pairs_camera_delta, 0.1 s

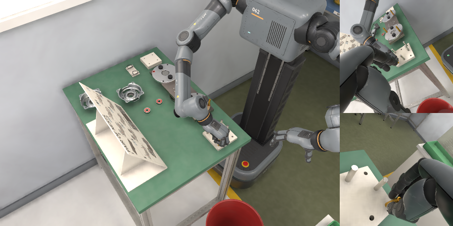R 215 121 1273, 9 65 75, 86 33 -39, 6, tips 17 34 123, 24 56 125, 6 58 124, -13 40 67. L 428 125 1015, 3 62 78, 68 56 -47, 96, tips 17 13 122, 29 -106 123, 6 -107 125, -18 -107 121. Base. Camera 1124, -3 -62 -78

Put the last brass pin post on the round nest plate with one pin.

R: position x=+0 y=+0 z=+0 grip=-6 thumb thumb_x=+0 thumb_y=+4 thumb_z=+0 index index_x=+0 index_y=-4 index_z=+0 middle middle_x=+0 middle_y=-5 middle_z=+0 ring ring_x=+0 ring_y=+0 ring_z=+0 | L: position x=+0 y=+0 z=+0 | base forward=+0 left=+0 turn_left=+0.0
